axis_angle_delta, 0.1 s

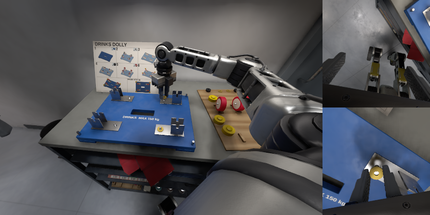R 480 -314 933, 0 0 -100, 9 -100 0, 24. L 359 179 1108, 0 0 -100, 0 -100 0, 110. Base. Head -34 42. Camera 109 -47 1259, 62 -42 -67, -56 -83 0

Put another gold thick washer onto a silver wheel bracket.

right position: 0.1 0.0 -0.3; gripper: 0.0
base: 0.0 0.0 0.0
